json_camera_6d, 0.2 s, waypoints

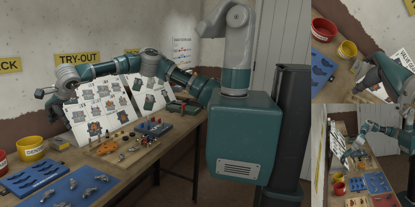R -376 78 856, 8 91 41, -85 -15 50, 95, tips 15 -9 124, 21 98 126, 3 103 125, -13 103 122, -27 99 105. Base. Camera 1317, 0 -96 -29
{"arm": {"position": [-0.376, 0.078, 0.856], "rotation": [-0.519, 0.387, -0.762, -0.851, -0.153, 0.502], "gripper": 0.095, "thumb": [0.015, -0.009, 0.124], "index": [0.021, 0.098, 0.126], "middle": [0.003, 0.103, 0.125], "ring": [-0.013, 0.103, 0.122], "little": [-0.027, 0.099, 0.105]}, "base": [0.000, 0.000, 0.000]}

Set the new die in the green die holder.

{"arm": {"position": [-0.378, 0.081, 0.858], "rotation": [-0.521, 0.385, -0.762, -0.850, -0.153, 0.504], "gripper": 0.095, "thumb": [0.015, -0.009, 0.124], "index": [0.021, 0.102, 0.126], "middle": [0.004, 0.103, 0.125], "ring": [-0.013, 0.103, 0.122], "little": [-0.028, 0.102, 0.104]}, "base": [0.000, 0.000, 0.000]}
